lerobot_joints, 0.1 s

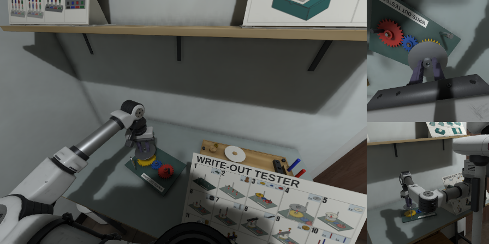R joints -92 90 80 112 86 99 142, 608 267 993, 0 0 -100, -29 96 0, 23. Torso joints 670. Base. Camera 255 15 1473, 77 14 -63, 17 -98 0
{"j1.pos": -91.9, "j2.pos": 90.5, "j3.pos": 80.4, "j4.pos": 112.4, "j5.pos": 85.7, "j6.pos": 98.6, "j7.pos": 142.2, "grip.pos": 20, "t1.pos": 670.0, "forward.pos": 0.0, "left.pos": 0.0, "turn_left.pos": 0.0}

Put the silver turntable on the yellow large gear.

{"j1.pos": -92.0, "j2.pos": 90.6, "j3.pos": 80.3, "j4.pos": 111.9, "j5.pos": 85.7, "j6.pos": 98.7, "j7.pos": 143.4, "grip.pos": 0, "t1.pos": 670.0, "forward.pos": -0.2, "left.pos": -0.2, "turn_left.pos": 0.0}
